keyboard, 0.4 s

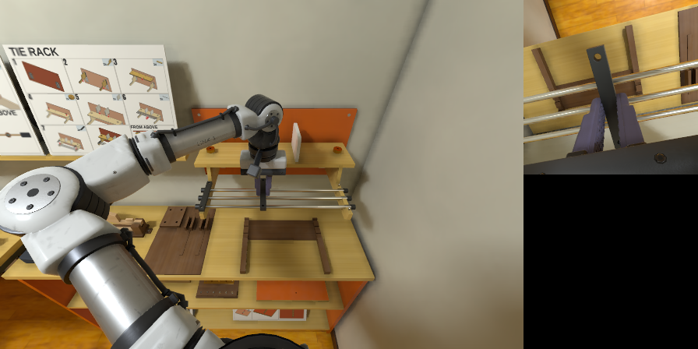R 4 395 415, 0 100 0, -100 0 0, 15. Base. Head 0 39. Camera 732, 0 63 78, 100 0 0

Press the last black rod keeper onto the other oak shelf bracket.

> d93 r2 s4 x15
